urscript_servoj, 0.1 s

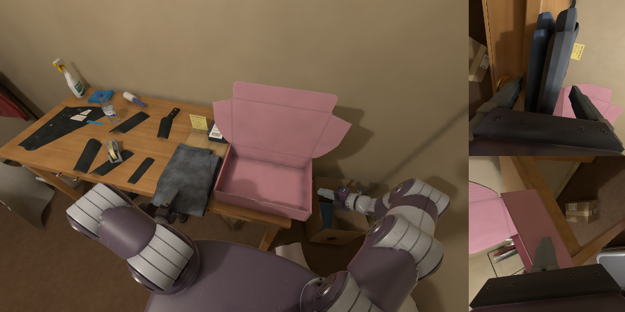R joints 33 74 15 72 -103 -60 -67, 523 -267 72, 44 71 -54, -29 -46 -84, 0. L joints 74 70 55 73 -71 -81 -107, 335 385 34, 97 -2 -25, 25 0 97, 94. Torso joints 761. Base. Head 14 52. Camera 15 19 870, 60 15 -78, 25 -97 0
servoj([0.5788, 1.2884, 0.2542, 1.2638, -1.8010, -1.0416, -1.1731]) # right
rq_move(255) # right
servoj([1.2892, 1.2217, 0.9591, 1.2776, -1.2433, -1.4135, -1.8752]) # left
rq_move(0) # left
set_torso([0.761])
set_base([0.000, 0.000, 0.0000])
set_head([0.2513, 0.8996])

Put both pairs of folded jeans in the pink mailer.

servoj([0.5787, 1.2894, 0.2539, 1.2628, -1.8013, -1.0418, -1.1724]) # right
servoj([1.2850, 1.2201, 0.9588, 1.2785, -1.2392, -1.4133, -1.8736]) # left
rq_move(109) # left
set_base([0.000, 0.000, -0.0002])
